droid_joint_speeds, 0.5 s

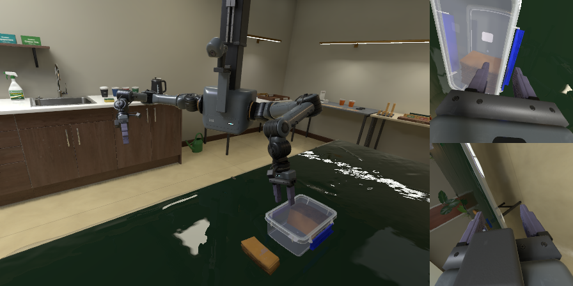R joints 67 86 -56 106 -57 23 162, 513 -384 184, 47 56 -68, -48 -49 -73, 76. L joints 122 51 -133 87 -75 3 -85, 551 481 105, 14 27 -95, -42 -86 -31, 50. Torso joints 274. Base. Camera 1369 522 606, -86 -38 -34, -42 91 6

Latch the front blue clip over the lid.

[0.00, 0.00, 0.00, 0.00, 0.00, 0.00, 0.00, 0.19, 0.30, 0.74, 0.15, 0.65, 0.11, -0.33, 0.51, 0.47, 0.000, -0.001, 0.000, 0.000]
